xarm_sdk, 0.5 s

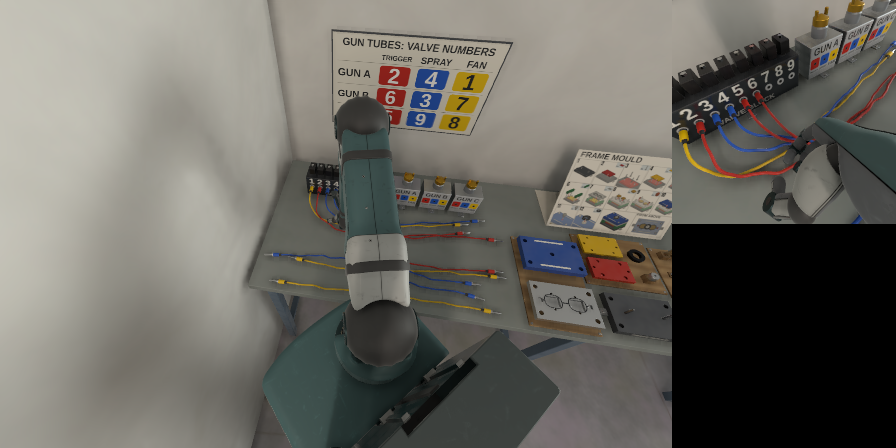R 499 -239 85, 63 31 -71, -11 -87 -47, 12, tips 18 28 106, 18 66 108, 7 44 74. Base. Head -37 55. Camera -2 130 953, 46 -34 -82, -60 -80 0
arm.set_servo_cartesian([499.0, -238.7, 85.3, -146.3, -31.3, -26.2])
arm.set_gripper_position(107)
arm.move_thumb(17.8, 27.6, 106.4)
arm.move_index(17.7, 65.8, 107.8)
arm.move_middle(6.5, 43.6, 73.9)
base.move(0.0, 0.0, 0.0)
head.move(-36.6, 55.0)

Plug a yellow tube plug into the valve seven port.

arm.set_servo_cartesian([456.8, -114.9, 81.1, -161.5, -35.2, 9.2])
arm.set_gripper_position(108)
arm.move_thumb(17.8, 27.2, 106.7)
arm.move_index(17.6, 65.7, 107.9)
arm.move_middle(6.5, 43.8, 73.7)
